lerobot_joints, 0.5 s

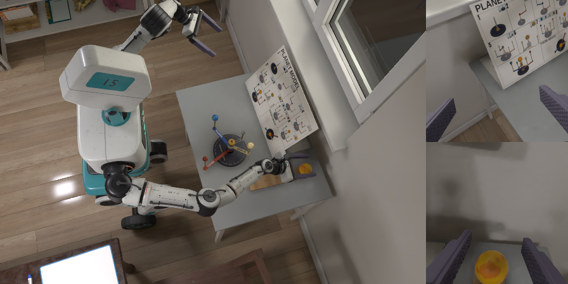R joints 81 18 -107 50 27 -27 -98, 821 -177 107, 88 5 -47, 6 -100 0, 76. L joints 143 -2 126 119 -86 -69 54, 482 401 266, 69 -27 -68, -33 -94 4, 128. Torso joints 288. Base. Camera 296 -583 1646, 7 35 -93, 99 -14 3
{"right_j1.pos": 80.6, "right_j2.pos": 18.5, "right_j3.pos": -107.4, "right_j4.pos": 50.2, "right_j5.pos": 26.5, "right_j6.pos": -26.7, "right_j7.pos": -98.3, "right_grip.pos": 59, "left_j1.pos": 143.0, "left_j2.pos": -2.0, "left_j3.pos": 126.4, "left_j4.pos": 118.5, "left_j5.pos": -86.2, "left_j6.pos": -68.8, "left_j7.pos": 54.0, "left_grip.pos": 100, "t1.pos": 287.7, "forward.pos": 0.0, "left.pos": 0.0, "turn_left.pos": 0.0}

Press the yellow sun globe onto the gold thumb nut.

{"right_j1.pos": 79.1, "right_j2.pos": 18.0, "right_j3.pos": -106.7, "right_j4.pos": 49.3, "right_j5.pos": 23.9, "right_j6.pos": -26.6, "right_j7.pos": -96.5, "right_grip.pos": 59, "left_j1.pos": 143.0, "left_j2.pos": -2.0, "left_j3.pos": 126.4, "left_j4.pos": 118.5, "left_j5.pos": -86.2, "left_j6.pos": -68.8, "left_j7.pos": 54.0, "left_grip.pos": 100, "t1.pos": 287.7, "forward.pos": -0.2, "left.pos": 0.0, "turn_left.pos": 0.0}
